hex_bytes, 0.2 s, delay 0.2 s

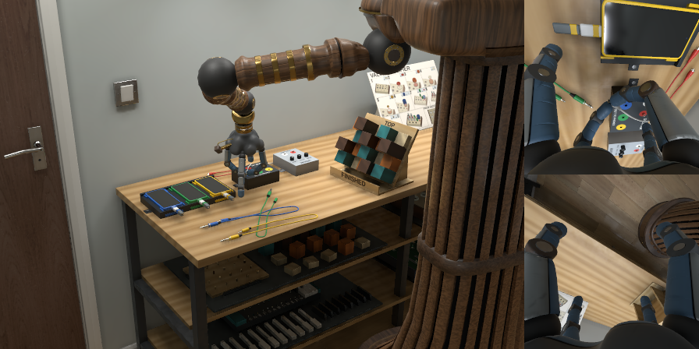R 884 654 2239, 0 100 0, -93 0 -38, 195, tips 0 -110 179, 109 0 179, 0 109 179, -109 0 179. L -64 873 2038, 2 99 15, -99 0 13, 2, tips 0 10 162, 116 0 177, -1 -12 162, -115 0 177. Base. Camera 938, 0 39 92, 100 1 0

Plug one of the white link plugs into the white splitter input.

8048017FE80080080000080080080080080080080080080080080080080A80083F8067F9805FFF800800800800800800800800800800800800800800800
